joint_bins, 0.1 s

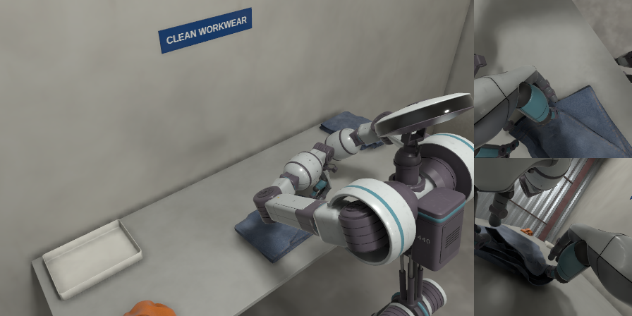R joints 86 35 -125 56 23 71 47, 711 -146 864, 0 71 -70, 0 70 71, 19, tips 21 37 153, 30 74 155, 6 81 155. L joints 72 2 -83 80 59 -95 -13, 548 -173 871, -1 67 -75, 0 75 67, 19, tips 21 -39 153, 29 -75 155, 6 -80 155. Torso joints 549. Base. Camera -425 934 2176, 67 -46 -58, -59 -80 -4

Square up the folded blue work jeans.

128 128 128 127 128 129 128 92 128 128 128 128 128 128 128 128 128 128 126 128 126 128 128 128 88 128 128 128 128 128 128 128 127 128 128 128 128 128
